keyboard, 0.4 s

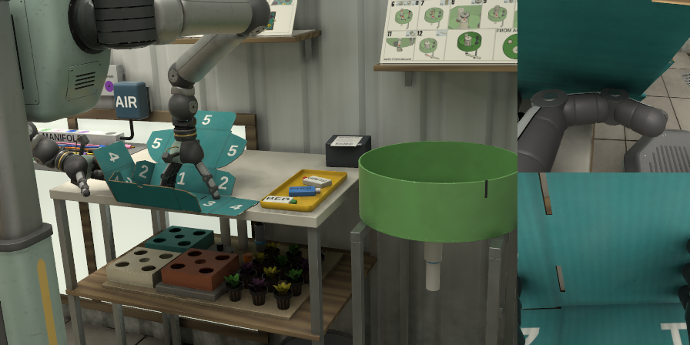R -215 534 1713, -1 100 1, -90 -1 44, 126, tips 0 -79 143, 23 73 146, 0 73 146, -23 73 146. L -429 509 1751, 86 32 -41, -43 1 -90, 126, tips 0 98 131, 23 22 99, 0 -76 146, -23 -75 147. Base. Camera 1371, -2 28 96, 100 6 0

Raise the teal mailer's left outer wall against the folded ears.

R> a3 f4 w3 q2 x6 thumb 0 3 1
